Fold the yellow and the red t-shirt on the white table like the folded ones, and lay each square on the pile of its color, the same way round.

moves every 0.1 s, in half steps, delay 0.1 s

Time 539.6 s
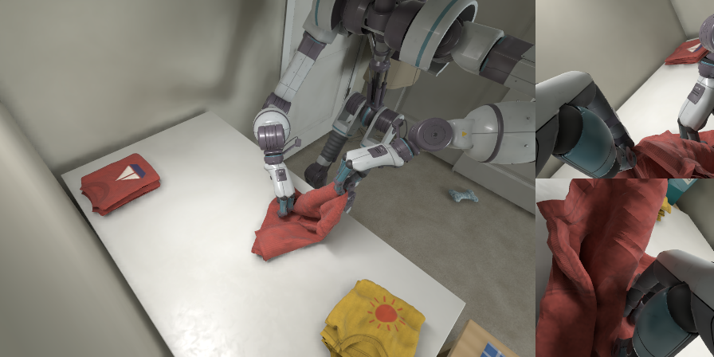C548 R523708407500600500525499403030t521533653i529584654m506584654e518692537 L559652379470595492592531524000t521453653i526436655m506440654e710584378

R497478505t500502500i500498500m500499500
R500454509500502500500t500506499i500496499m500498500
R505438513500506500500
R514428520500514500500
R524430528501520498500t500495501i500503501m500501500
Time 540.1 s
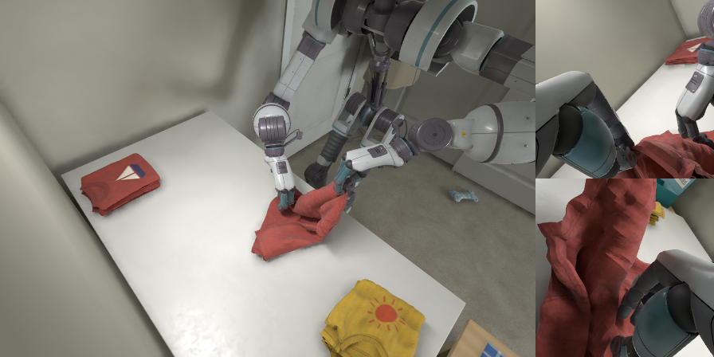C548 R523699409500600499523499403023t521537652i529580654m506582654e516691536 L559652379470595492592531524000t521453653i526436655m506440654e710584378

R525448526501520494500e499500502
R519466520502518487500e484494510
R514480516503516481500e493498510
R515484510501514476500 L498500499
R515490505501514476500
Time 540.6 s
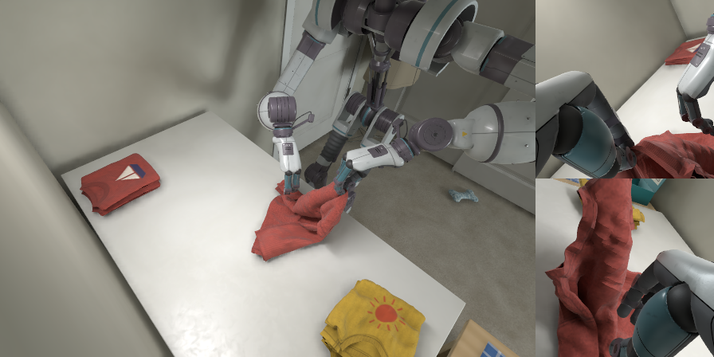C548 R528686415509600499506499400030t521533653i529583654m506583654e516691537 L559652379470595492592531524000t521453653i526436655m506440654e710584378

R514492503499512479500
R511496501499508484500e511504505
R504500500501506489500e494498508
hold
hold
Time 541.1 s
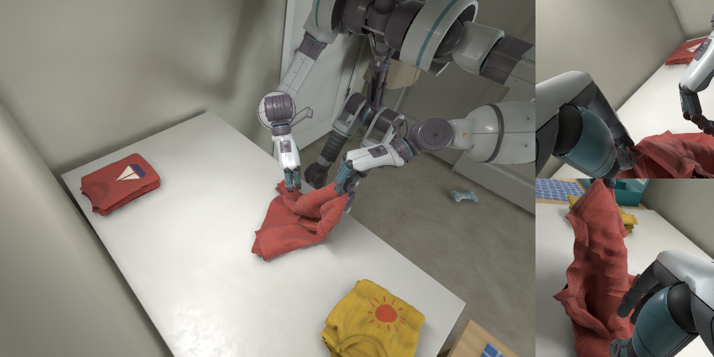C548 R532684415525597498496499400030t521533653i529583654m506583654e520693539 L559652379470595492592531524000t521453653i526436655m506439654e710584378

hold
hold
hold
hold
hold
hold
